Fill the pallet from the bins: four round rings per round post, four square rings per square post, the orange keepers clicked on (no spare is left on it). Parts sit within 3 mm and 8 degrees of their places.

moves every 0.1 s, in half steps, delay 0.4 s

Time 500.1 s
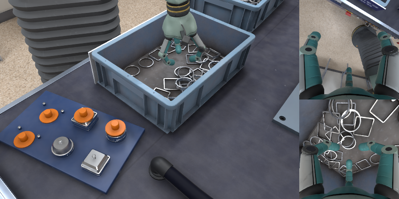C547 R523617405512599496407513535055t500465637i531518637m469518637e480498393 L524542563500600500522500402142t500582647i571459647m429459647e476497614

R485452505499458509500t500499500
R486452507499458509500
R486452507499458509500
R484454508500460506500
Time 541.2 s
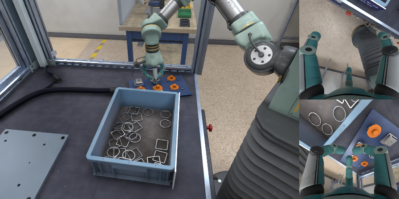C541 R505635444508600494482507598017t500482632i514508632m486508632e554532464 L574579256500600500427500568142t500582647i571459647m429459647e642534242

R500514415494456498500
R499518419494456498500
R500522423497456497500
R498526421495458497500
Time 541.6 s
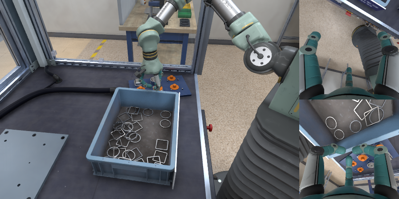C541 R504635427512599495455510589019t500482633i515508633m485509633e546534460 L574579256500600500427500568142t500582647i571459647m429459647e642534242

R498528421494458498500
R499530419494456498500
R499532419496456499500
R499534419495456497500e442602478
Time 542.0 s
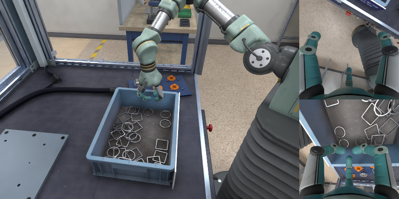C541 R504641410516599495430514570020t500482633i515509632m485509633e535541457 L574579256500600500427500568142t500582647i571459647m429459647e642534242

R499532419494456498500e447628480
R498532421494456498500
R500532432496458499500
R503534443496462499500
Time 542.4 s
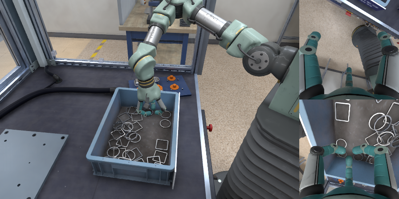C541 R503646397518598497415517550020t500482633i515509632m485509633e524555452 L574579256500600500427500568142t500582647i571459647m429459647e642534242

R507538456498474499500
R509538467
R509528484
hold
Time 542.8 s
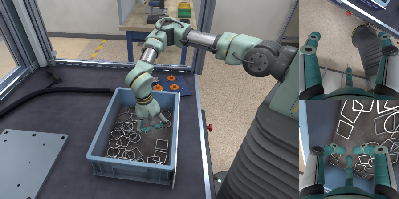C541 R502653384520598499405520524020t500482633i515509632m484509633e518585448 L574579256500600500427500568142t500582647i571459647m429459647e642534242

hold
hold
hold
hold
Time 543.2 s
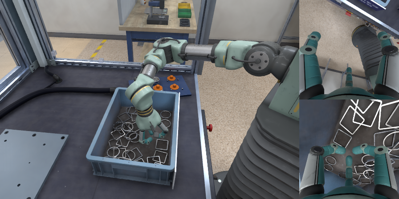C541 R503659379520598500404520519020t500482633i515509632m484509633e517596444 L574579256500600500427500568142t500582647i571459647m429459647e642534242

hold
R506516502
R510534501
R514544502e507536496
R512538501
R510530501
R508522502500498500500
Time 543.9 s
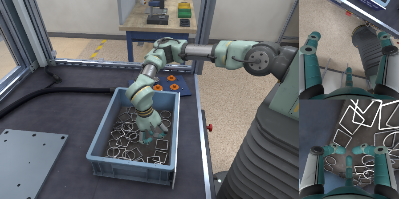C541 R503661379520598500404520519020t500482633i515509632m484509633e518597444 L574579256500600500427500568142t500582647i571459647m429459647e642534242

R506514502
R506508502
R504504501
R504502501t500504500i496498500m504498500
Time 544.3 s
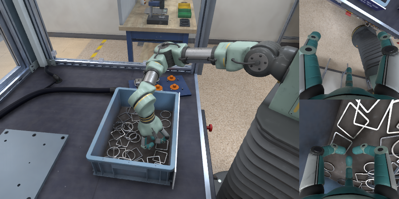C541 R505668379520598500404520519020t500482633i515509632m484509633e519601444 L574579256500600500427500568142t500582647i571459647m429459647e642534242

R504500501t500505500
R504500501t500505500m505497500
Rt500504500i496498501m505497500
Rt500504500i496498501m505497500
